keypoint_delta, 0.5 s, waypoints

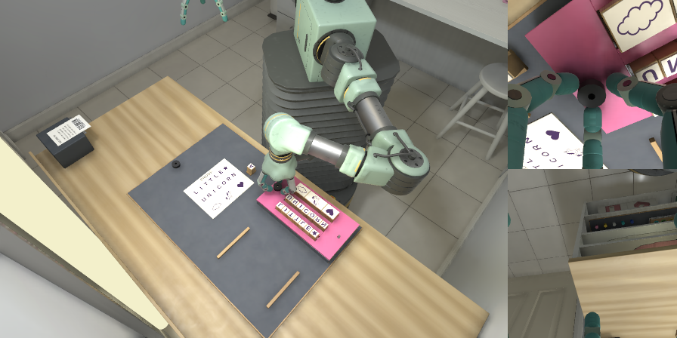R -181 646 1111, 0 100 0, 13 0 -99, 142, tips 0 -82 147, 71 41 147, -71 41 147. L 61 829 516, 0 100 0, 70 0 -71, 29, tips 0 23 147, 19 -11 146, -20 -11 147. Base. Camera 882, -1 82 57, 100 1 0

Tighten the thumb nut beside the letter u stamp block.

R500500500500500501500500501 L499503500494501534508501466t500492500i494503500m503501500
